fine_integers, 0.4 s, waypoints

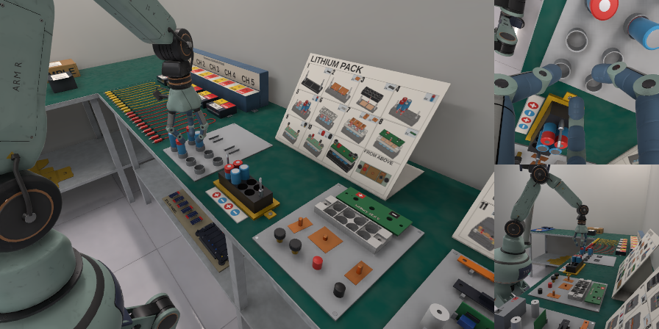R 371 191 101, 0 -2 -100, 100 -6 0, 36, tips 0 -26 147, 22 13 147, -23 13 146. Base. Camera 73 -491 490, 48 67 -57, 79 -62 -5
37077,19064,10075,22788,21482,-233,3579,0,-2566,14678,2233,1291,14666,-2286,1287,14643,0,0,0

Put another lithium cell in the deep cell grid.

36254,26215,9202,25894,17798,-83,3546,0,-2575,14677,2253,1245,14662,-2291,1303,14639,3,1,-3
